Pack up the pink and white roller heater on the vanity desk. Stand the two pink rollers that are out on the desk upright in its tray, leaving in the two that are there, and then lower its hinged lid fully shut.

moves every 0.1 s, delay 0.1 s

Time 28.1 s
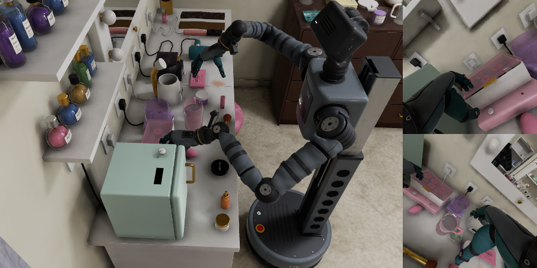C546 R507693521500600500400500504096t515488623i521606624m504606625r487607622l472604602e568673569 L474730452459591504591541492050t515486624i524421626m507421625r490460566l479461559e553709393

hold
hold
hold
L501494499t500505500i500495500m499495501
L501484499t500511500i500489500m499488501
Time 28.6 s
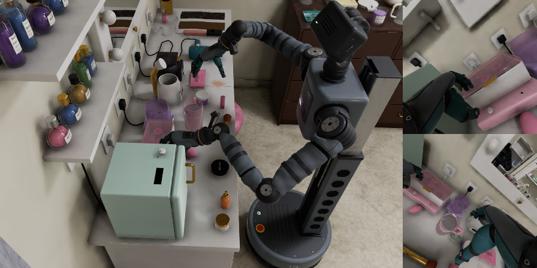C546 R508693521500600500400500504096t515488623i521606624m504606625r487607622l472604602e568673569 L474730452459591504591542492051t515486624i524421626m507420625r490460566l479461559e554710393

L503472499t500514500i500486500m499485500
L508465499m500490500e491484498
L513460498m500496500
L517460498m501500500
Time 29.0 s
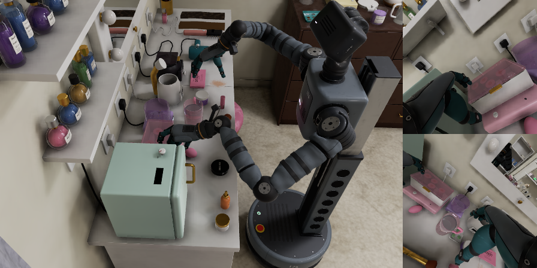C546 R507693521500600500400500504096t515488623i521606624m504606625r487607622l472604602e568673569 L475720452459591504591541492078t514499625i524407626m506406626r490460566l479461559e551705392

L517465498
L515471498
L511479498
L508486499
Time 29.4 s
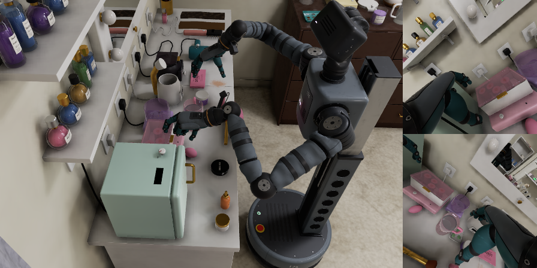C546 R508693521500600500400500504096t515488623i521606624m504606625r487607622l472604602e568673569 L481706452459591504591541492080t514501624i524406626m507406626r490460566l479461559e549699391

hold
L502498499
hold
hold
hold
